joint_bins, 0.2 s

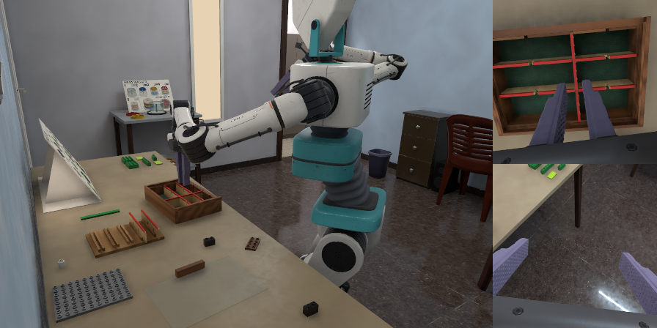R joints 73 124 -44 139 -75 62 31, 352 -401 377, 68 3 -73, -7 -99 -11, 128. L joints 64 22 -64 81 -116 100 -64, 522 124 102, 1 -1 -100, -91 42 -1, 22. Torso joints 348. Base. Camera -183 1135 553, 39 -87 -30, -91 -42 1

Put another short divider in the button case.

128 128 128 128 128 128 128 255 124 125 136 127 122 134 205 44 128 128 128 128
